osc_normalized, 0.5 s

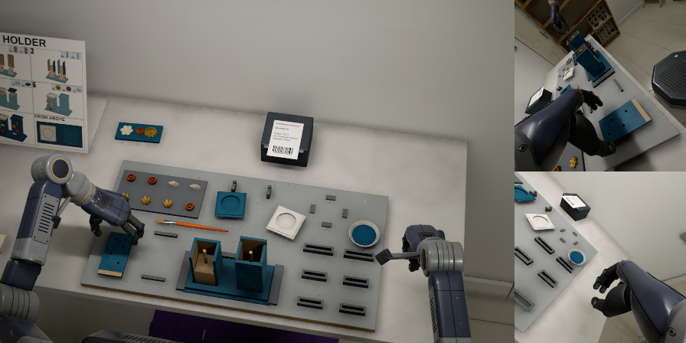R 552 -398 151, 0 0 -100, 98 18 0, 13, tips 15 33 125, 24 60 125, 6 61 125, -10 40 66, -21 39 59. L 548 269 74, -1 0 -100, 0 100 0, 75, tips 15 -1 124, 24 -92 125, 6 -92 125, -10 -40 66, -21 -39 60. Base. Camera -309 -246 1621, 57 12 -81, 18 -98 -2

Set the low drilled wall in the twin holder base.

[0.000, 0.000, 0.000, 0.000, 0.000, 0.000, 0.73, 0.000, 0.000, 0.000, 0.000, 0.000, 0.000, 0.000, 0.000, 0.000, 0.000, 0.000, 0.000, 0.000, 0.000, 0.000, 0.001, 0.005, -0.208, 0.000, 0.000, 0.000, -0.58, 0.000, 0.000, 0.000, 0.000, 0.000, 0.000, 0.000, 0.000, 0.000, 0.000, 0.000, 0.000, 0.000, 0.000, 0.000, 0.000, 0.000, 0.000]
